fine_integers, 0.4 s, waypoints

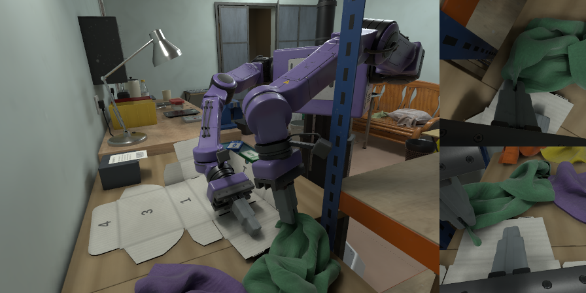R 690 82 26, 35 83 -43, 92 -39 0, 0. L 647 137 53, 2 26 -97, 98 -17 -3, 4. Base. Camera 1022 287 340, -72 -61 -33, -63 78 -6
68973,8154,2579,-18693,-12466,-11848,0,64672,13735,5268,-22554,-18854,-2646,352,0,0,0

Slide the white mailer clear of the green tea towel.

68607,8394,1006,-18940,-12688,-11440,10,62780,14042,3220,-23594,-15343,-2532,333,2,0,-3
